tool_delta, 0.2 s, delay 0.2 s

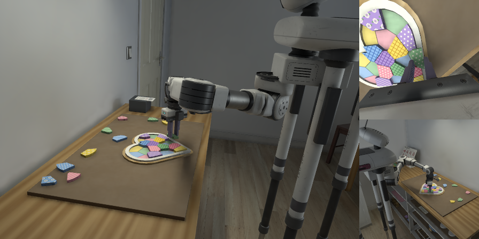R 3 447 1079, 1 100 0, 76 -1 65, 25. Base. Camera 1332, 2 33 94, 100 -7 0

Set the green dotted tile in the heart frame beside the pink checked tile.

R493486509501500503495 B500500500
